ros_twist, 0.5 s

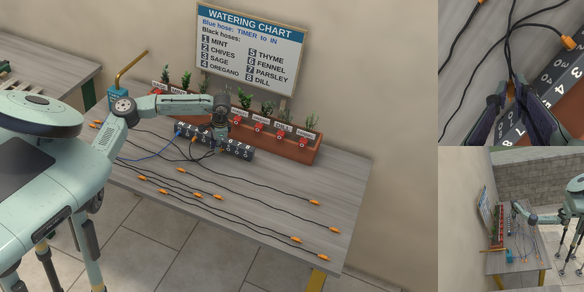R 791 -170 81, 8 8 -99, 69 71 11, 13. Base. Camera -377 -838 1320, 64 36 -67, 54 -84 6

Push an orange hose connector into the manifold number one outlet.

twist: {linear: {x: -0.022, y: 0.148, z: 0.002}, angular: {x: -0.08, y: 0.05, z: 0.73}}
gripper: {position: 0.000}
cmd_vel: {linear: {x: 0.000, y: 0.000}, angular: {z: 0.000}}
